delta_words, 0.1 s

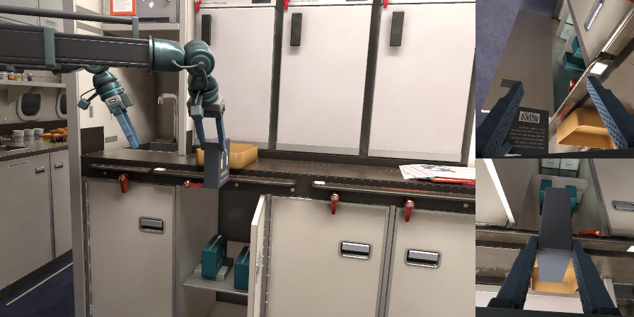R -60 121 931, 12 86 50, -97 0 23, 40. L -285 133 1026, 42 91 7, -18 0 98, 80. Camera 628, 1 16 99, 100 -4 0

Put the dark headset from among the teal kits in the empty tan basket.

R up 6 tipaway 0 close 3 L up 6 tipaway 0
